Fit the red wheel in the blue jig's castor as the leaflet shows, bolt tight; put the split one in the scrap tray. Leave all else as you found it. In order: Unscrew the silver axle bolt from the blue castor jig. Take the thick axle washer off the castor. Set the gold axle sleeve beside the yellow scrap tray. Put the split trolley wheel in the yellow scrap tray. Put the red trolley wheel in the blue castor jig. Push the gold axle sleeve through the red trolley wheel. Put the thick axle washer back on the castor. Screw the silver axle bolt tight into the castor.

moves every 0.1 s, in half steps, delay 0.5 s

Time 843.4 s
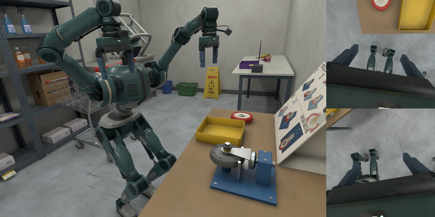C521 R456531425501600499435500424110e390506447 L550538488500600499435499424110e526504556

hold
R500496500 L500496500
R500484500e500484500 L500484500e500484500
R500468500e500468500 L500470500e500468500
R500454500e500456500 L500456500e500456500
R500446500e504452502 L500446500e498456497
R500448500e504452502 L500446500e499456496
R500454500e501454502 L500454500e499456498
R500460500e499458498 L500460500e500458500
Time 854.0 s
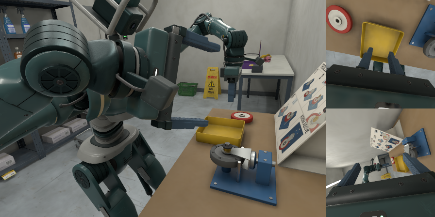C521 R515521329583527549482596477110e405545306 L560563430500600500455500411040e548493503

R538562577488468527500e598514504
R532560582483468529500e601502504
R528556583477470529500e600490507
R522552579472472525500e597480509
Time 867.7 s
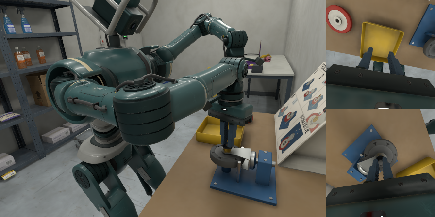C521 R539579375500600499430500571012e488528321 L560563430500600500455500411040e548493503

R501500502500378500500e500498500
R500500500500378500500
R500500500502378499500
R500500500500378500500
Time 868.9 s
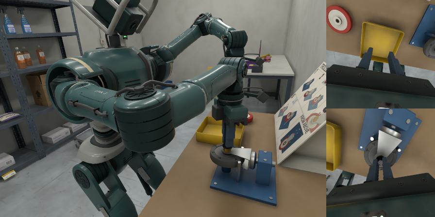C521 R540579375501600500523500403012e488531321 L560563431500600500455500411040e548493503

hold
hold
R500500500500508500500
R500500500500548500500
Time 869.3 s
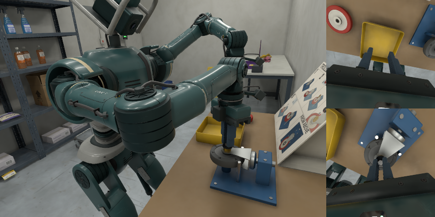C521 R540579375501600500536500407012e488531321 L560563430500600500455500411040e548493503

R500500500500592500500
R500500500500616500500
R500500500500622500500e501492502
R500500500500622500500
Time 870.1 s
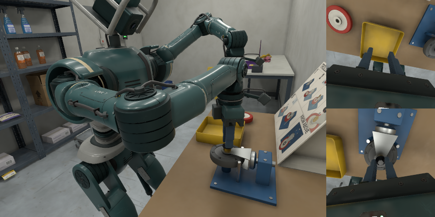C521 R540579375501600500482500402022e488531321 L560563430500600500455500411040e548493503

R500500500500620500500e501492502
R500500500500622500500
R500500500500622500500
R500500500500622500500
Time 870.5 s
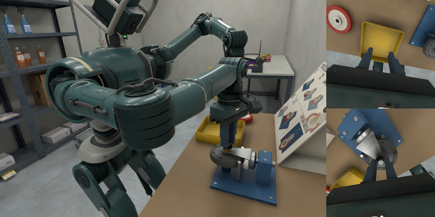C521 R540579375501600499419500442022e488530321 L560563430500600500455500411040e548492502

R500500500500622500500
R500500500500620500500e497488500
R500500500500620500500
R500498500498622501500
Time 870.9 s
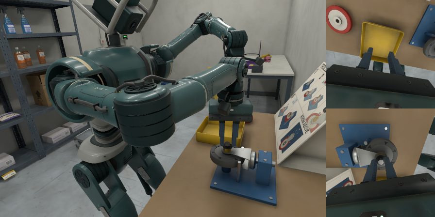C521 R540579375500600499406501535022e488529321 L560563430500600500455500411040e548492502

R500498500500622500500
R500502500500622500500
R500500500500620500500
R500500500498620501500
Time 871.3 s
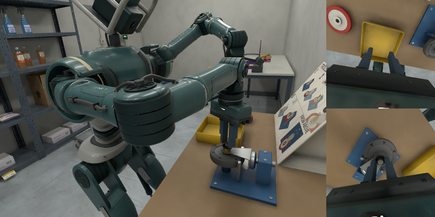C521 R540579375500600500467500594022e488528321 L560563430500600500455500411040e548493503

R500500500498622501500
R500500500500622500500
R500500500500614500478
R500500500500572500500
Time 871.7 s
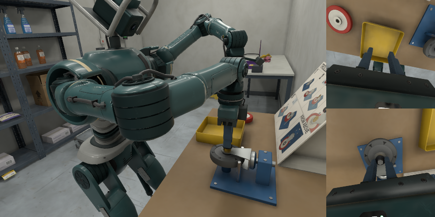C521 R540579375500600500552500586022e487526321 L560563430500600500455500411040e548493503

R500500500500530500500
hold
R500500500500492500500
R501500502500450500500
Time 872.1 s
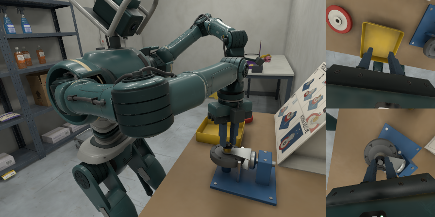C521 R540579375500600500599500515022e487525321 L560563431500600500455500411040e548493503

R501500502500406500500
R500500500500382500500
R500500500502380499500
R500500500502378499500
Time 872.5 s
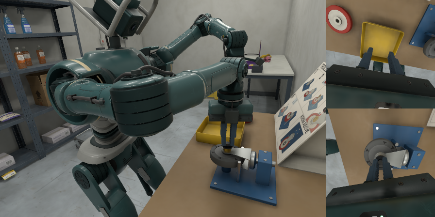C521 R539579375500600500599500483012e487525321 L560563430500600500455500411040e548493503

R500500500500380500500e500498500
R500500500500380500500
R500500500500380500500
R500500500500378500500
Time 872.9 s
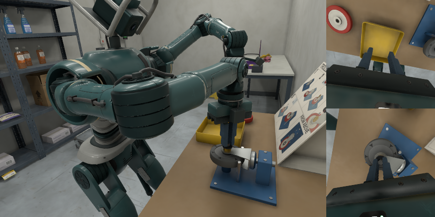C521 R539579375500600500593500537012e487526321 L560563430500600500455500411040e548493503

R500500500500380500500
R500500500500378500500
R502500499500378500500
R502500499500378500500
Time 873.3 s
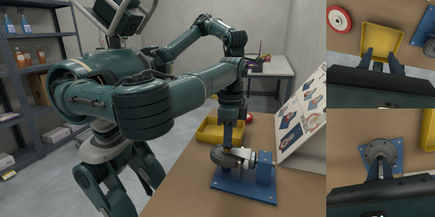C521 R539579375500600500531500595012e487526321 L560563430500600500455500411040e548493503

R502500499500378500500
R500500500501378502500
R500500500501376502500e499498498
R500500500500378500500
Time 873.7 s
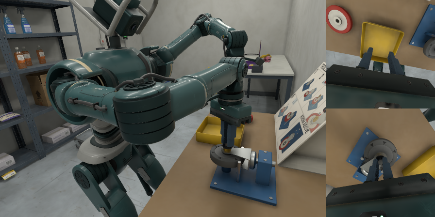C521 R539579375500600499448501585012e488528321 L560563430500600500455500411040e548493503

R502500499500378500500
R502500499500378500500
R502500499502378499500
R500500500502378499500
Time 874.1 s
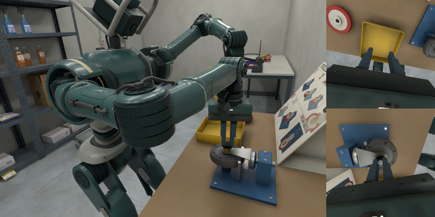C521 R539579375500600499401501515012e488529321 L560563431500600500455500411040e548493503

R500500500500380500500
R500500500500378500500
R500500500500386500500
R500500500500426500500
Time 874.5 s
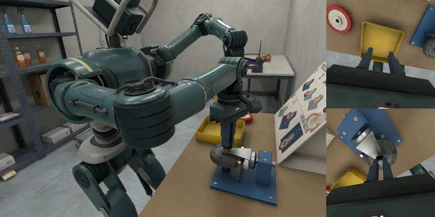C521 R539578375501600499425500434012e488530321 L560563431500600500455500411040e548493503

R500500500500470500500
hold
hold
R500500500500502500510
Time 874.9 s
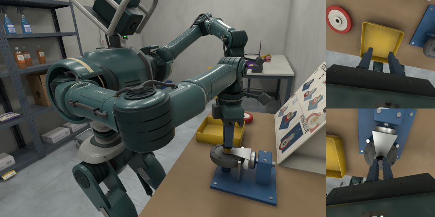C521 R539578375501600500502500400012e487531321 L560563430500600500455500411040e548493503

hold
R500500500500500500500
hold
R500500500500508500500
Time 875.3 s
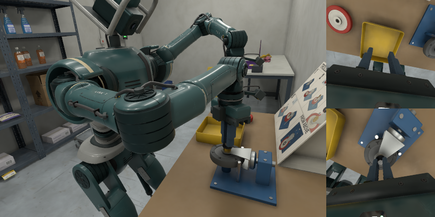C521 R539578375501600500536500407012e488531321 L560563430500600500455500411040e548493503

R500500500500548500500
R500500500500592500500
R500500500500618500500e501492502
R502500499500622500500
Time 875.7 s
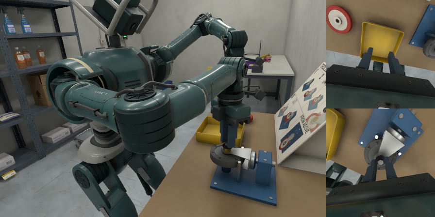C521 R539578375501600500535500406022e488531321 L560563430500600500455500411040e548493503

R500500500500620500500
R500500500500620500500
R500500500500624500500
R500500500500624500500
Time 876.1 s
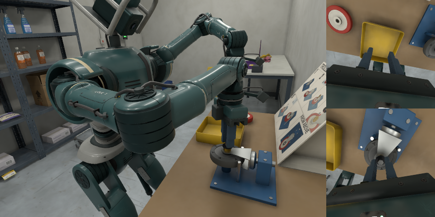C521 R539578375501600500504500400022e488531321 L560563430500600500455500411040e548493503

R500500500500622500500e501492502
R500500500500622500500
R500500500500620500500
R500500500500620500500
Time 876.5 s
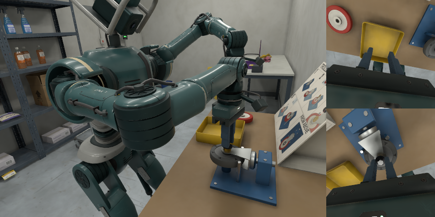C521 R540578375501600499426500433022e488530321 L560563430500600500455500411040e548493503

R500500500500622500500
R500500500500624500500e502492503
R500500500500622500500
R500500500500620500500
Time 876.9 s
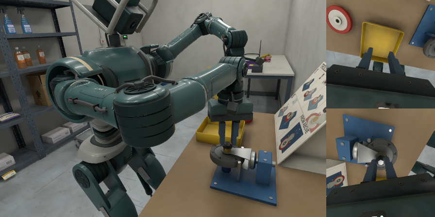C521 R540578375500600499400501504022e488529321 L560563430500600500455500411040e548492502

R500500500500622500500
R500500500498622501500e498488501
R500500500498622501500
R501498502500622500500
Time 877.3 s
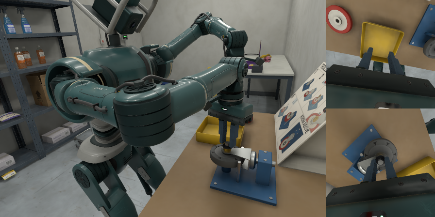C521 R540579375500600499448501585022e488528321 L560563430500600500455500411040e548492502

R500498500500620500500
R500500500500622500500
R500500500500622500500
R500500500500612500478
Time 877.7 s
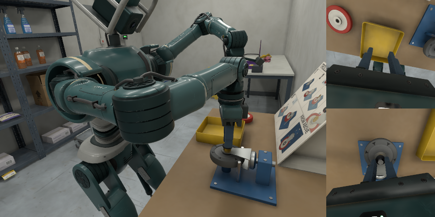C521 R540579375500600500531500595022e487527321 L560563430500600500455500411040e548493503

R500500500500574500500
R500500500500528500500
hold
R500500500500492500500
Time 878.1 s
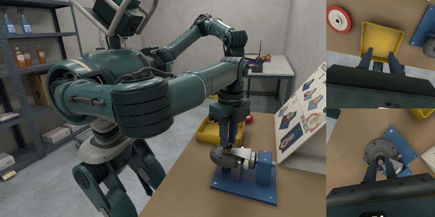C521 R540578375500600500593500537022e487525321 L560563430500600500455500411040e548493503

R500500500500452500500
R501500502500408500500
R500500500500382500500
R500500500500378500500
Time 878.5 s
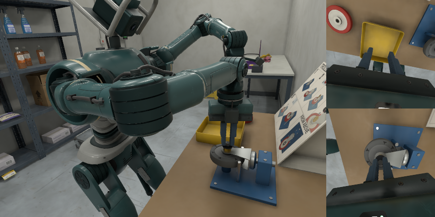C521 R539578375501600500599500484012e487524321 L560563430500600500455500411040e548493503

R500500500500380500500
R500500500500380500500e500500500
R500500500500378500500
R500500500500378500500
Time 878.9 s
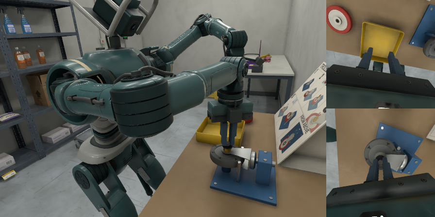C521 R539578375500600500599500516012e487525321 L560563430500600500455500411040e548493503

R500500500501376502500
R500500500501378502500
R500500500502378499500
R502500499502378499500
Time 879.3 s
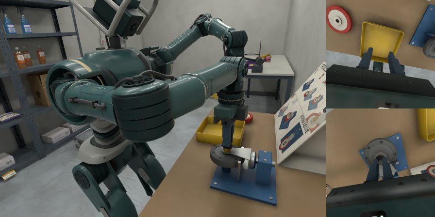C521 R539578375500600500551500586012e487526321 L560563430500600500455500411040e548493503

R502500499500378500500
R502500499500380500500e499496498
R502500499500380500500
R500500500500378500500
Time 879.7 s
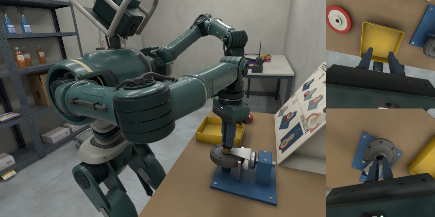C521 R539578375500600499467501594012e488528322 L560563430500600500455500411040e548494503

R500500500500378500500
R500500500500378500500
R502500499500378500500
R502500499500378500500
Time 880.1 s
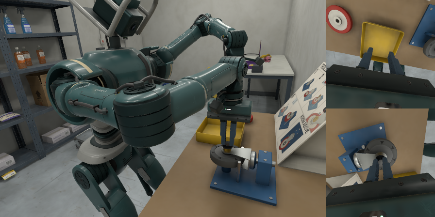C521 R539578375500600499411501546012e488529321 L560563431500600500455500411040e548493503

R502500499500380500500
R500500500500380500500
R500500500500380500500
R500500500501386502500
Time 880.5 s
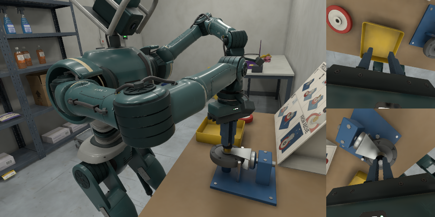C521 R539578375501600499413500451012e488529321 L560563430500600500455500411040e548493503

R500500500501426502500
hold
hold
R500500500500500500500
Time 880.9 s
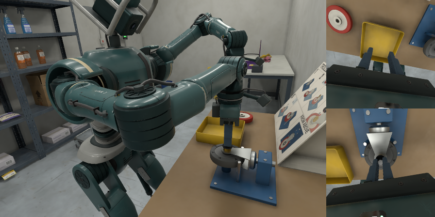C521 R539578375501600499481500402012e488530321 L560563431500600500455500411040e548493503

R500500500500500500510
hold
hold
hold
